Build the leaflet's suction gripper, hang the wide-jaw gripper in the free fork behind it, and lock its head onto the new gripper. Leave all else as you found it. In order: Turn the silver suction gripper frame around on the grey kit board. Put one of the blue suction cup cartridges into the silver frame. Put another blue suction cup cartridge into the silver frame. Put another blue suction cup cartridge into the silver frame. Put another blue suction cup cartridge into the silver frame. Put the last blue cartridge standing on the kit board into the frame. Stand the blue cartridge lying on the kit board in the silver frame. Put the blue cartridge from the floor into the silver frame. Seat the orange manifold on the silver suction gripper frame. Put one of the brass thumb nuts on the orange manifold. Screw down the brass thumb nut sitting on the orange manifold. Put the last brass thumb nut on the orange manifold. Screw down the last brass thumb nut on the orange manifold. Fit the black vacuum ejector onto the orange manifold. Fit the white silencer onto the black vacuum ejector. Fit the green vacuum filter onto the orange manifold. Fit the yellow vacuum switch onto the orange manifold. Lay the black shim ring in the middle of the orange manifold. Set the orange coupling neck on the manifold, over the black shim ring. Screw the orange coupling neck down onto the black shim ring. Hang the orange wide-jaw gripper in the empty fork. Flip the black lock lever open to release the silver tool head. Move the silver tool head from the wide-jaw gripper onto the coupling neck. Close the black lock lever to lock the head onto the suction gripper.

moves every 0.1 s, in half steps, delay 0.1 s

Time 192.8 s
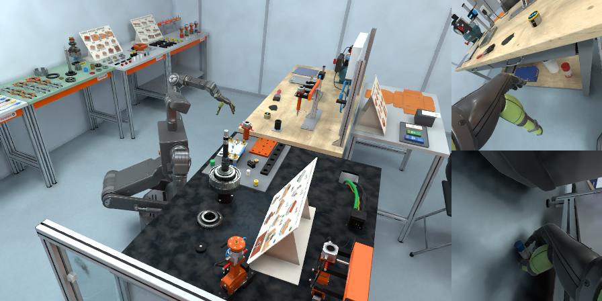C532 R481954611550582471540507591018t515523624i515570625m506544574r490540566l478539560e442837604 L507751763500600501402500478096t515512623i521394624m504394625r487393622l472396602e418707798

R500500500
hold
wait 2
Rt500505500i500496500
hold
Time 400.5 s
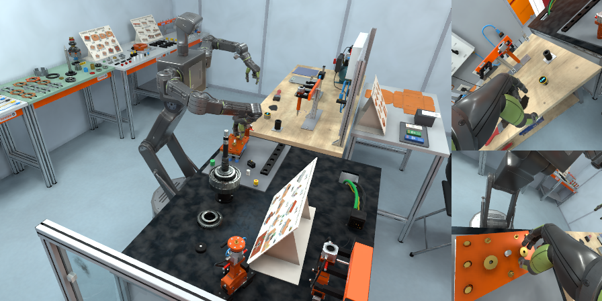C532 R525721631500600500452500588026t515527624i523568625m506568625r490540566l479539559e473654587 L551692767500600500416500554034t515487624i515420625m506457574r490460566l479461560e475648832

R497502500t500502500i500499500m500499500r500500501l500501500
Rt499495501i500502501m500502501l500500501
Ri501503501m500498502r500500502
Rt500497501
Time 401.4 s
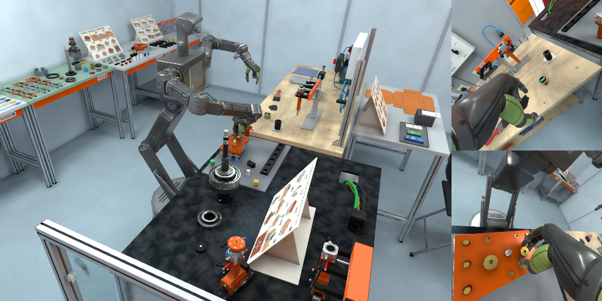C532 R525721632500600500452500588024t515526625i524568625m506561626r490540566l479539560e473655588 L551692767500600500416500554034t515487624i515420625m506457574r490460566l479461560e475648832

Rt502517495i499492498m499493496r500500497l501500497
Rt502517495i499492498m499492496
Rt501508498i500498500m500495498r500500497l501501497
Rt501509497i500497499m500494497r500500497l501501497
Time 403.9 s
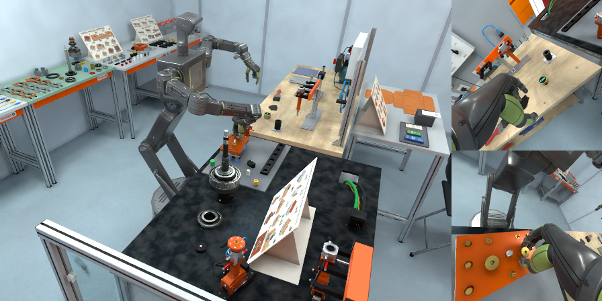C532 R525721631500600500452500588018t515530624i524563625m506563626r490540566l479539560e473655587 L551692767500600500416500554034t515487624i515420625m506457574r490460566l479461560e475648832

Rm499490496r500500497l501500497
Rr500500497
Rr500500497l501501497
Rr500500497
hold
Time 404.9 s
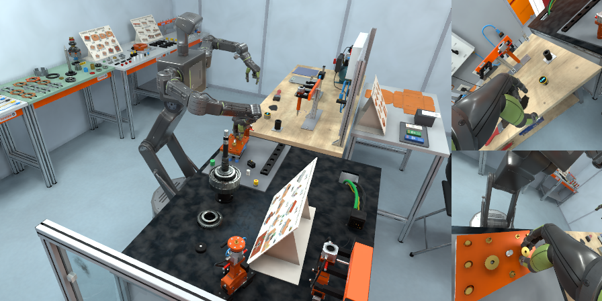C532 R525721631500600500452500588016t515531624i524562625m507562626r490540558l479540553e473655587 L551692767500600500416500554034t515487624i515420625m506457574r490460566l479461560e475648832

R496498499500528500500r500501499
R496498499499534499500t504531487i498487495m498482491l500501499e479492484
R497498497499532499500t506534485i497486495m498481491r500501499
R499498499500520500500t508537482i497484494m499479489r500502499
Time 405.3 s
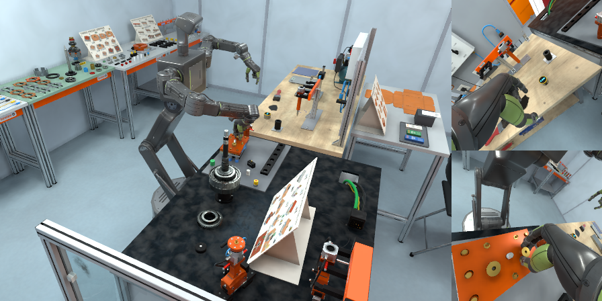C532 R525721631500600500467500594015t512531624i524561625m506562626r490541557l479541552e469654585 L551692767500600500416500554034t515487624i515420625m506457574r490460566l479461560e475648832

hold
R499498501500502500500i497483493
Rt509535483
hold
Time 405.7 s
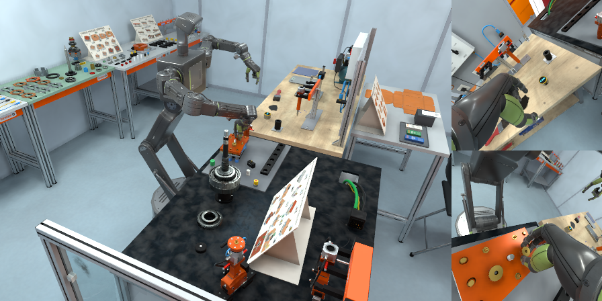C532 R525721631499600500476500597013t512533624i524561625m503560625r490543556l478542551e467654584 L551692767500600500416500554034t515487624i515420625m506457574r490460566l479461560e475648832

hold
R497498500501510499500
R497498500501520499500
R497498500500524500500
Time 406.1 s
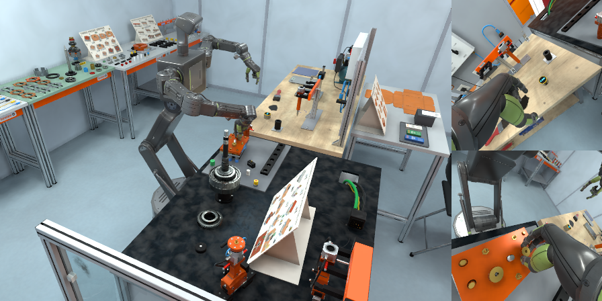C532 R525721631500600500478500598013t512532624i524561625m503560625r490543556l478542551e466654583 L551692767500600500416500554034t515487624i515420625m506457574r490460566l479461560e475648832

R497498500500522500500
R497498500500514500500
hold
Rt512535483i497483493
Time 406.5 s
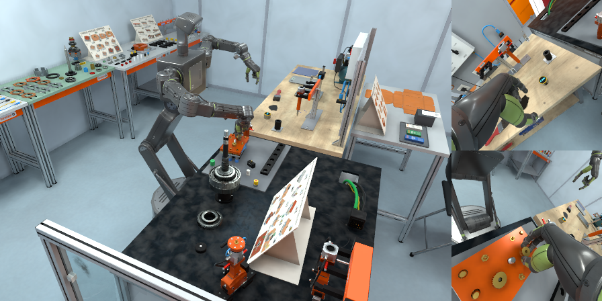C532 R525721631499600500492500600013t510533623i524561625m503560625r490543556l478542551e463654581 L551692767500600500416500554034t515487624i515420625m506457574r490460566l479461560e475648832

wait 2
R496498501500508500500
R496498501499514499500t512535483i495482493m502480490
R494498500499514499500
R494498500500514500500e492494494
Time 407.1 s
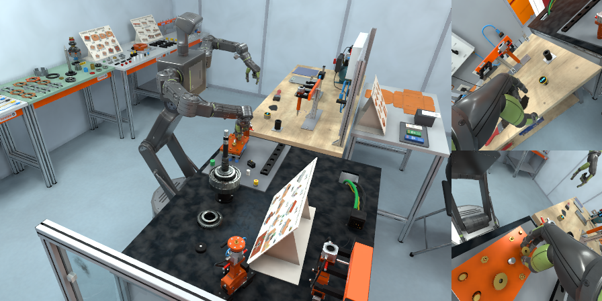C532 R525721631500600500496500600012t510533623i525561625m503560625r490543556l478542551e462654581 L551692767500600500416500554034t515487624i515420625m506457574r490460566l479461560e475648832

Rt511536482i497480491m497482490
hold
hold
hold
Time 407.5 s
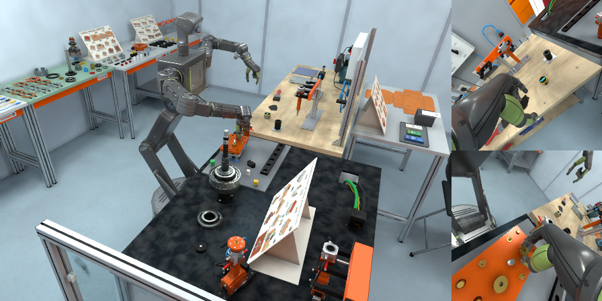C532 R525721631500600500503500600014t512532624i522563625m507560625r490543556l478542551e461653580 L551692767500600500416500554034t515487624i515420625m506457574r490460566l479461560e475648832

Rt513536482i499480492
hold
R496498499500500500500
hold
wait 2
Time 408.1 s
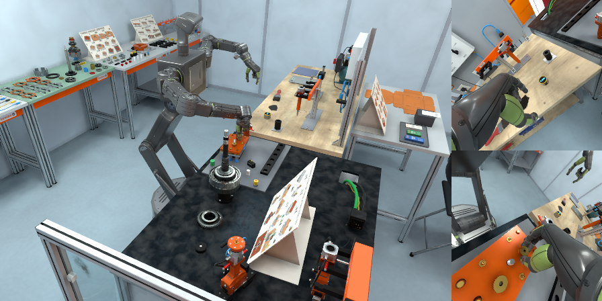C532 R525721631500600500503500600013t512532624i523563625m507559624r490543556l478542551e461653580 L551692767500600500416500554034t515487624i515420625m506457574r490460566l479461560e475648832

R493498498500492500500t511532486i497482494m498485493
R492498497500486500500t505514496i499492498m499493497
R492498497499482501500t500499500i500501500m501501500
R492498497499482501500t499497500i500502499m501504500
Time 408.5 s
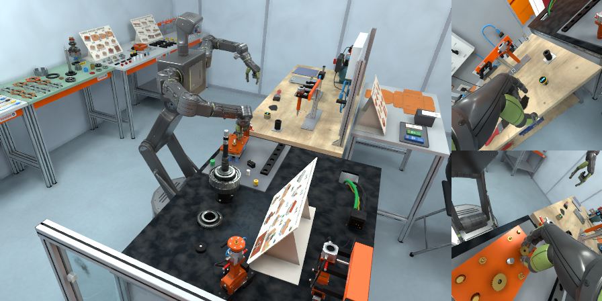C532 R525721631501600500497500600014t513532624i523564626m505559625r490543556l478542551e462653581 L551692767500600500416500554034t515487624i515420625m506457574r490460566l479461560e475648832

R493494496500484500500t500496500i500504500m501505500
R494488497500486500500t501494500i500506500m501507500r500499504l500499501
R497484497500480500500t502495500i500504500m500506500l501498505
R499482499500472500500t502500500i500497500m500502500r500499503
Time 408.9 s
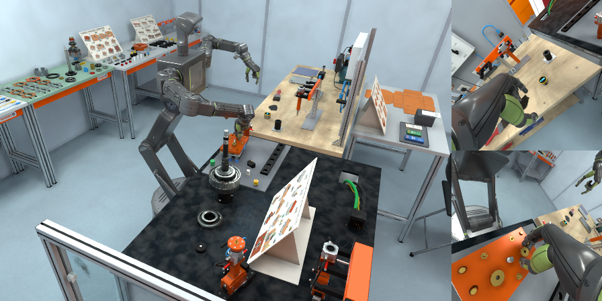C532 R525720631500600500485500599027t513526624i523569625m507567625r490542558l478541552e464654582 L551692767500600500416500554034t515487624i515420625m506457574r490460566l479461560e475648832

R500484500501468501500t501503500m500498500r500498504l500499503
R500488500500468500500t501503500m500497500r500498504l500500502e525494514
R497494500500470500500e527490519
R496496499500474500500r500500502l500500502
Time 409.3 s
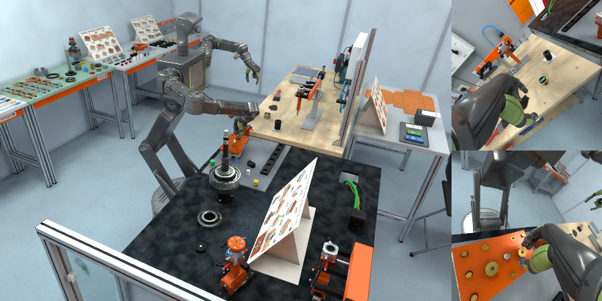C532 R525717631500600500462500593023t514528624i523565625m507566625r490540563l478539556e469653585 L551692767500600500416500554034t515487624i515420625m506457574r490460566l479461560e475648832

R496498499500484500500r500500502
Rl500500502
Rr500500502
hold
hold
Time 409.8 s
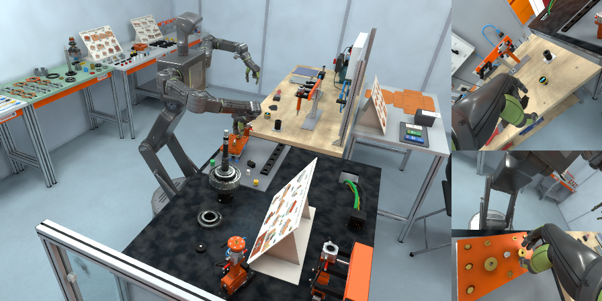C532 R525717631500600500453500588022t515528624i523565625m507565625r490540566l478539559e472652586 L551692767500600500416500554034t515487624i515420625m506457574r490460566l479461560e475648832

Rt500504500i500495500m500496500
hold
Rm500496500
Rm500499500
Rt501510497i499495498m499495498r500501498l501500499
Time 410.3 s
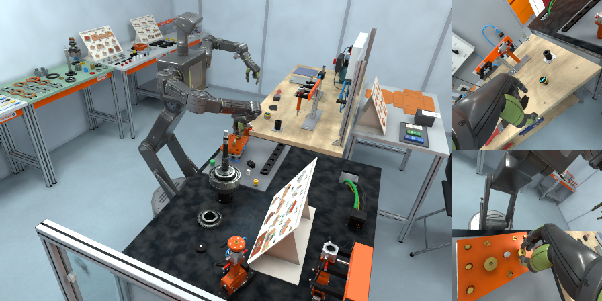C532 R525717631500600500453500588015t515531624i523561625m507562625r490540566l478540559e472652586 L551692767500600500416500554034t515487624i515420625m506457574r490460566l479461560e475648832

Rt501504499i500498499m500498499r500500499l501500500
Rt501512496i499494498m499494498r500500498l500500499
Rt502518493i499491497m500491496r500500497l500500497
R497500500t500499501i500501501m500500501r500500501l500500501
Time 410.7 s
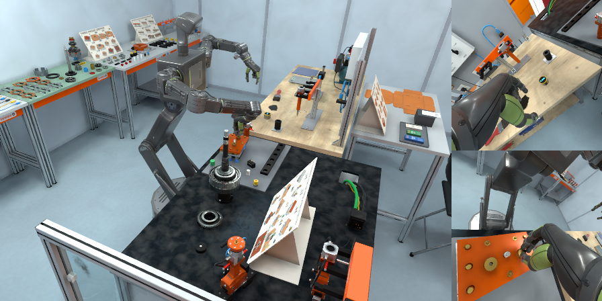C532 R525717631500600500453500588000t516542621i523555624m506556623r490540565l479540558e472652586 L551692767500600500416500554034t515487624i515420625m506457574r490460566l479461560e475648832

R497502500t499489504i501506502m500506503
R497502500m500507503l500500502
R499504499
R499506499
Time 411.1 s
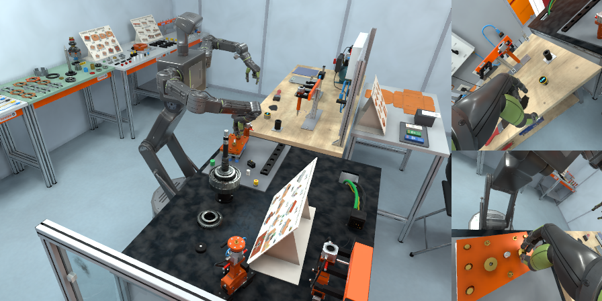C532 R525718631500600500453500589010t515535624i523560625m506560625r490540566l479539559e472652587 L551692767500600500416500554034t515487624i515420625m506457574r490460566l479461560e475648832

R497508497
R497510497
R497514497m500502502
R499516496
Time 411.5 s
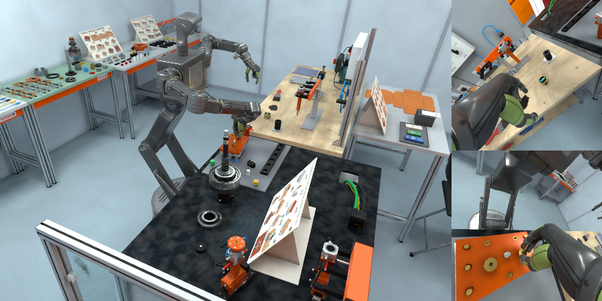C532 R525718632500600501453499588011t515533624i523560625m506559623r490540566l479539559e472653587 L551692767500600500416500554034t515487624i515420625m506457574r490460566l479461560e475648832

R499518496
R499520496m500504503
Rm500504504
Rm501505504
Rm501506505
hold
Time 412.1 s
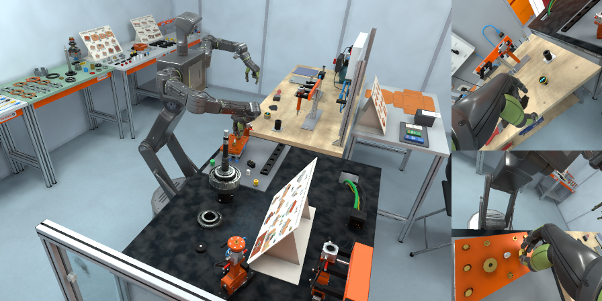C532 R525718632501600501453499588011t515533624i523560625m507558623r490540566l479539559e472653587 L550692767500600500416500554034t515487624i515420625m506457574r490460566l479461560e475648832

Rm500507505
Rt500500501m500508506
hold
Rm500509506
R499522493t500501500m500510506
R500526492500500503500
R500530492501500504500m500511506
R500534492501500504500
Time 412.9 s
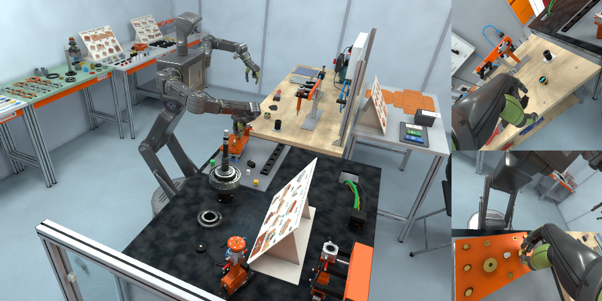C532 R524718632501600501453499588011t515533625i523560625m506558624r490540566l479539559e472654587 L550692767500600500416500554034t515487624i515420625m506457574r490460566l479461560e475648832

R502536490m500512506
R502540490501500504500m500512507
R502540490501508504500m500512507
R502540490499520504500t500499499
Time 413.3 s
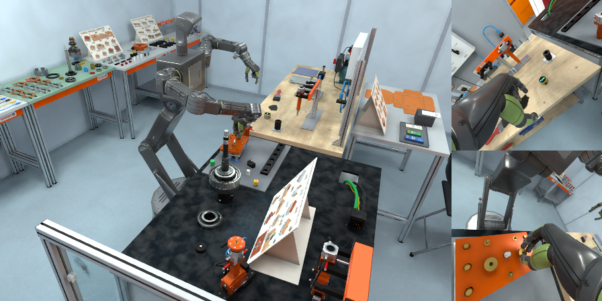C532 R525718631499600505453496588010t515534625i523560625m506559624r490540566l479539559e472655587 L550692767500600500416501554034t515487624i515420625m506457574r490460566l479461560e475648832

R500540492496528504500m501512507
R502540493494532503500m500512508
R500540492496534501500t501500500m500508505
R500540492497534503500t502509498i499496499m499500501r500500499l500500499e479506487
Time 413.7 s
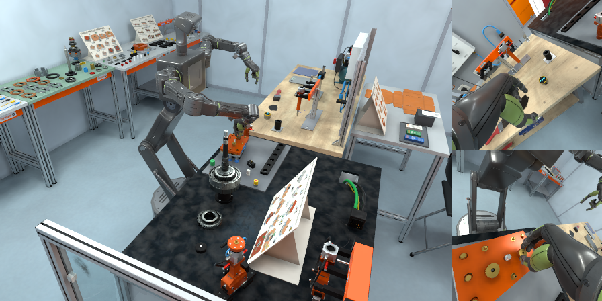C532 R525718631499600506469494595012t514533624i523560625m507560624r490540566l479539559e469655584 L550692767500600500416501554034t515487624i515420625m506457574r490460566l479461560e476648832

R503540492496526504500t503518494i499492497m499495498r500500497l500500497
Rt505525490i498488495m499490497l501500497
Rr500500497
Rt505521491r500500497l501501498
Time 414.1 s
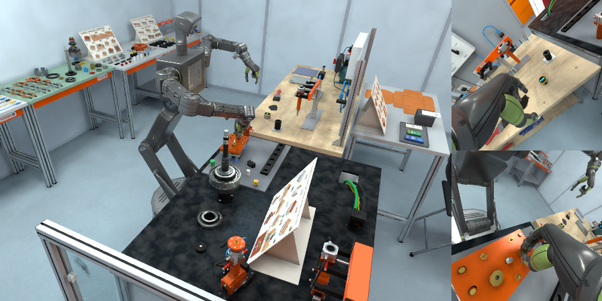C532 R525719631499600505485494599006t513538622i523558624m507560622r490540564l478540557e465654582 L550692767500600500416501554034t515487624i515420625m506457574r490460566l479461560e476647832

Rt504520492l500500498
Rt504517494i498490497m500501501r500500497l500500498
Rt503513496i498492498m500503502l500500498
R500536497497508500500t503506498i499495499m500505502r500500497l500501498
R500536497499522501500t502503500i499496500m500506503l500501498
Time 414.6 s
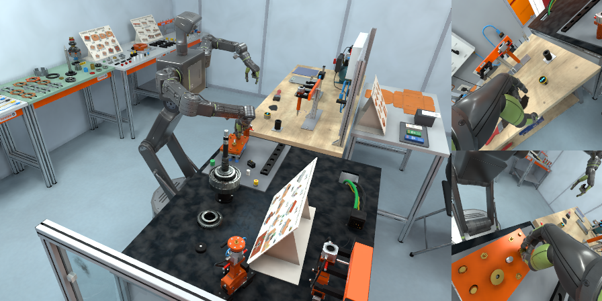C532 R525719631499600505486495599001t513540622i524560624m506552621r491540560l479540554e465654582 L550692767500600500416501554034t515487624i515420625m506457574r490460566l479461560e475647832

R500536497497532503500t502500500i499497500m500507503r499501498
R500536497497534503500t503499501i499498500l500501499
R501538496497534503500t503498501i499500500m501507503r499502500l500500501
R501536496497536503500t504499501i499500500m501506503r500501501e479502490
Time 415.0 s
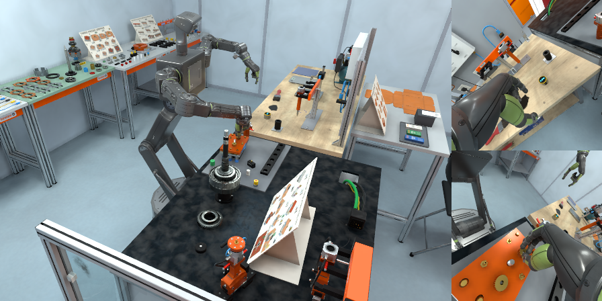C532 R525719631499600505506495600002t511539622i525558624m505554621r490541557l478541552e460654580 L550692767501600500416501554034t515487624i515420625m506457574r490460566l479461560e475647832

R501536496499528501500t505503500i498498500m500504503r500501501e480500491
R501536496499514501500t506507499i498496500m500501502r500501500
R503536494500506503500t506510497i498495499m500500501r500501499l500501499
Rt506509497r500501498
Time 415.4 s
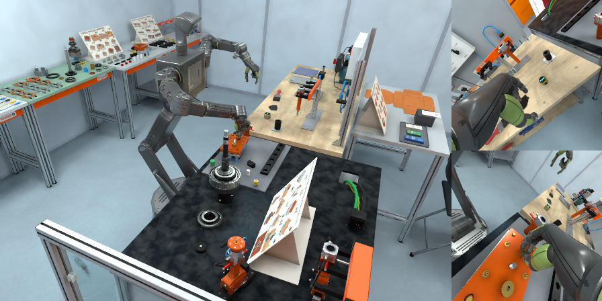C532 R524719631500600504523496597002t510539622i525558624m506555621r490542558l478541553e456652578 L550692767500600500416501554034t515487624i515420625m506457574r490460566l479461560e476648832

Rt506506499i498498500m500502502l500501498
Rt506503500i498499500m500503503
Rt506502500m500504503
R502538493499506501500t505500501i499500501m500505503l501499500
R502538493497514503500t505498501i499501501r500500501l501499502
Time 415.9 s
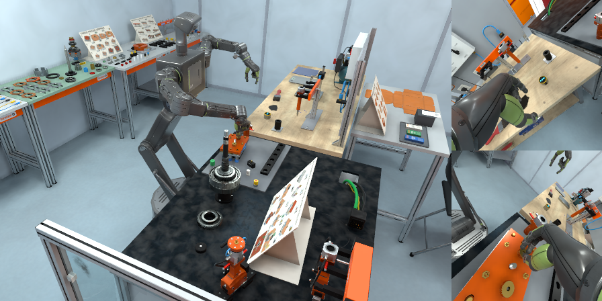C532 R525719631499600505524495597002t510539622i524557624m506555621r490543556l478542551e456652578 L550692767500600500416501554034t515487624i515420625m506457574r490460566l479461560e476648832

R502538493497520503500r500499502
R502538493497522503500t506498501m501506503r500499503l501499503
R502538493500518503500t506498502i499503501r500499503
R503538492500510503500t507499501i499502501l500499502
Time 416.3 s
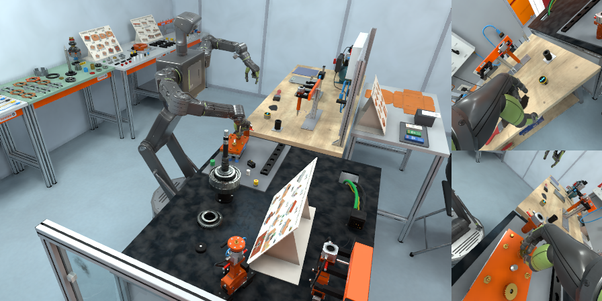C532 R525719631500600504535496594002t509538622i524556624m506555621r490542558l479541553e454651577 L550692767500600500416501554034t515487624i515420625m506457574r490460566l479461560e476648832

Rt507500501m500505503
R502538493t507500501r500500499l500500499
Rt507501501i499501501m500504503
Rr500501498l500501498
hold
R500534492499498501500t507500501
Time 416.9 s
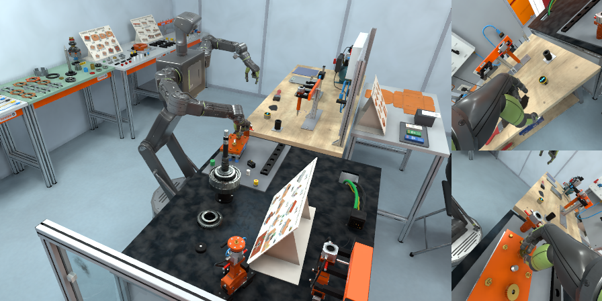C532 R525719631500600505538496592002t509538622i524557624m506555622r490542559l478540553e453651577 L550692767500600500416501554034t515487624i515420625m506457574r490460566l479461560e476648832

R500528492499490501500t507499501i499502501m500505503l501500501
R503520492499484501500t506498501r500499501
R503514492499480501500t506497501m500506503r500499502l501499502
R502504493499480501500t505496502i500502501r500499503l500499502
